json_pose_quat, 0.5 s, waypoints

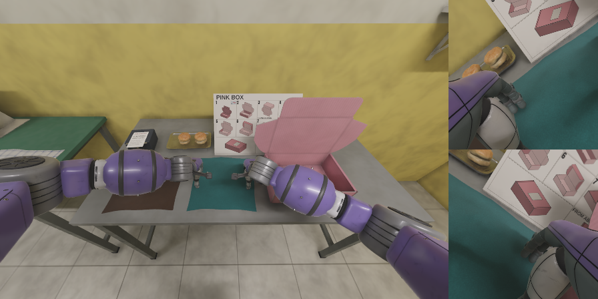R 514 -101 30, 1 0 -100, 100 -3 1, 70, tips 15 4 125, 21 89 126, 4 89 125, -12 90 122. L 519 110 31, 1 0 -100, -100 2 -1, 69, tips 15 -5 125, 21 -89 126, 4 -89 125, -12 -90 122. Base. Head 0 45. Camera 138 0 581, 71 0 -71, 0 -100 0
{"right": {"position": [0.514, -0.101, 0.030], "rotation": [0.003, 0.717, 0.697, 0.005], "gripper": 0.070, "thumb": [0.015, 0.004, 0.125], "index": [0.021, 0.089, 0.126], "middle": [0.004, 0.089, 0.125], "ring": [-0.012, 0.090, 0.122]}, "left": {"position": [0.519, 0.110, 0.031], "rotation": [0.002, -0.699, 0.715, -0.003], "gripper": 0.069, "thumb": [0.015, -0.005, 0.125], "index": [0.021, -0.089, 0.126], "middle": [0.004, -0.089, 0.125], "ring": [-0.012, -0.090, 0.122]}, "base": [0.000, 0.000, 0.000], "head": [-0.002, 0.784]}

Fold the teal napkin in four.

{"right": {"position": [0.514, -0.101, 0.010]}, "left": {"position": [0.519, 0.110, 0.012]}}
